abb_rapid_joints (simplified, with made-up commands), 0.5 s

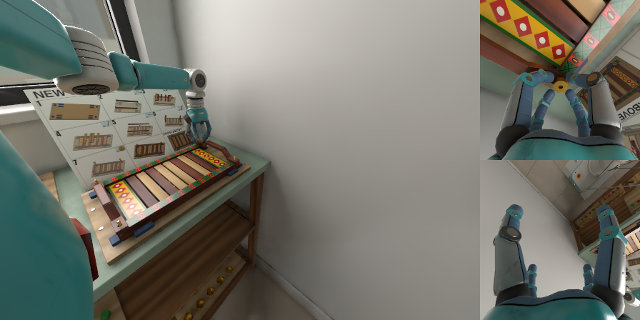R joints 93 30 -51 85 94 -113 -14, 444 -61 394, 0 0 -100, 0 100 0, 126, tips 0 -73 123, 72 0 123, 0 72 123, -72 0 123. L joints 38 58 -32 53 -112 84 163, 477 577 61, -3 0 -100, -98 18 3, 29, tips 0 22 123, 21 0 123, 0 -21 123, -22 0 124. Torso joints 535. Base. Head 42 32. Camera 143 60 331, 63 57 -53, 67 -74 0
T_ROB_R: MoveAbsJ [92.5,29.7,-51.1,85.1,94.2,-112.8,-14.2], v10, fine, tool0;
T_ROB_R: g_MoveTo 126.1;
T_ROB_R: Set_thumb [0.0,-72.6,123.2];
T_ROB_R: Set_index [72.4,0.0,123.3];
T_ROB_R: Set_middle [0.0,72.4,123.3];
T_ROB_R: Set_ring [-72.4,0.0,123.3];
T_ROB_L: MoveAbsJ [38.3,58.3,-32.2,53.3,-111.9,84.3,163.1], v10, fine, tool0;
T_ROB_L: g_MoveTo 29.5;
T_ROB_L: Set_thumb [0.0,21.7,123.2];
T_ROB_L: Set_index [21.2,0.0,122.7];
T_ROB_L: Set_middle [0.0,-21.2,122.8];
T_ROB_L: Set_ring [-21.7,0.0,123.5];
Set_torso [534.8];
Set_base [0.0,0.0,0.0];
Set_head [41.9,31.9];

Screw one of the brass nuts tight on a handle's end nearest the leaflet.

T_ROB_L: MoveAbsJ [38.2,58.4,-32.1,53.6,-111.9,84.4,164.9], v10, fine, tool0;
T_ROB_L: g_MoveTo 20.5;
T_ROB_L: Set_thumb [0.0,16.7,123.2];
T_ROB_L: Set_index [17.2,0.0,122.7];
T_ROB_L: Set_middle [0.0,-17.2,122.8];
T_ROB_L: Set_ring [-15.7,0.0,123.5];
Set_base [0.1,0.0,0.0];
